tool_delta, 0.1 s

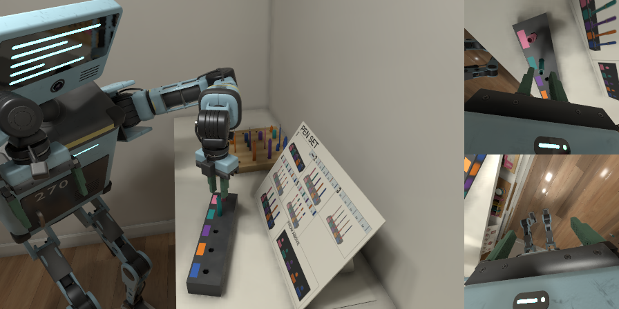R -386 424 487, 0 100 0, -62 0 -79, 110. L -60 553 673, -1 100 0, 79 0 -61, 30. Base. Camera 1489, -2 54 84, 100 4 0

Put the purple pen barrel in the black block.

R500500500 L532496479500500491500 B500500500
